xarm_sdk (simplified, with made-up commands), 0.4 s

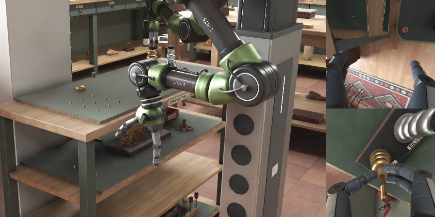R 661 -556 110, -2 4 -100, -66 75 4, 10, tips 0 -14 130, 12 12 131, -12 14 131. L 176 215 -8, 39 -2 -92, -92 5 -39, 126, tips 0 75 145, 12 -74 147, -12 -74 147. Base. Camera -633 1328 565, 52 -80 -31, -83 -55 3
right.set_servo_cartesian([661.0, -555.6, 110.1, 177.7, 0.8, -138.7])
right.set_gripper_position(65)
right.move_thumb(0.0, -13.6, 129.7)
right.move_index(11.5, 12.5, 130.7)
right.move_middle(-11.5, 13.7, 130.6)
left.set_servo_cartesian([175.7, 215.4, -8.1, -157.3, 0.1, -92.9])
left.set_gripper_position(850)
left.move_thumb(0.0, 75.2, 145.4)
left.move_index(11.5, -74.1, 146.5)
left.move_middle(-11.5, -74.1, 146.5)
base.move(0.0, 0.0, 0.0)

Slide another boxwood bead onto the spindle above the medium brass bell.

right.set_servo_cartesian([661.2, -555.5, 108.2, 177.7, 0.9, -138.7])
right.set_gripper_position(143)
right.move_thumb(0.0, -18.7, 129.7)
right.move_index(11.5, 18.8, 130.6)
right.move_middle(-11.5, 18.7, 130.6)
left.set_servo_cartesian([175.7, 215.3, -8.1, -157.3, 0.0, -92.9])
base.move(0.0, -0.1, 0.0)
